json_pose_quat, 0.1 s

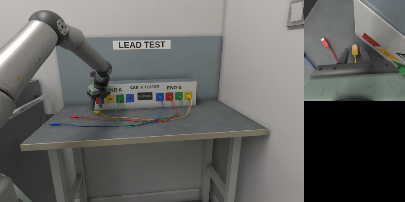R 622 385 43, 3 42 -91, 100 -8 0, 37. Camera 15 -432 334, 77 57 -27, 59 -81 -2
{"arm": {"position": [0.622, 0.385, 0.043], "rotation": [0.147, -0.718, -0.662, -0.158], "gripper": 0.037}}

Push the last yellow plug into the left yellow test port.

{"arm": {"position": [0.622, 0.386, 0.023], "rotation": [0.146, -0.722, -0.658, -0.159]}}
